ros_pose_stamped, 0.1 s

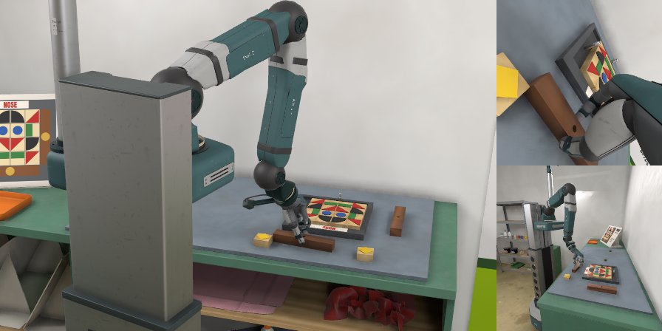R 451 -117 38, 6 -36 -93, 98 18 -1, 13, tips 16 27 124, 15 67 125, 7 44 63. Base. Camera -1081 -833 821, 82 47 -33, 51 -86 2
pose: {position: {x: 0.4515, y: -0.1170, z: 0.0380}, orientation: {x: 0.630, y: 0.754, z: -0.121, w: 0.140}}
gripper: {position: 0.0135}
thumb: {thumb_x: 0.0162, thumb_y: 0.0272, thumb_z: 0.1244}
index: {index_x: 0.0154, index_y: 0.0673, index_z: 0.1253}
middle: {middle_x: 0.0067, middle_y: 0.0440, middle_z: 0.0633}
base: {forward: 0.0000, left: 0.0000, turn_left: 0.000}

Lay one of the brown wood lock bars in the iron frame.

pose: {position: {x: 0.4670, y: -0.1160, z: 0.0776}, orientation: {x: 0.625, y: 0.758, z: -0.119, w: 0.143}}
gripper: {position: 0.0000}
thumb: {thumb_x: 0.0162, thumb_y: 0.0412, thumb_z: 0.1204}
index: {index_x: 0.0174, index_y: 0.0528, index_z: 0.1213}
middle: {middle_x: 0.0067, middle_y: 0.0450, middle_z: 0.0632}
base: {forward: 0.0001, left: 0.0000, turn_left: 0.000}
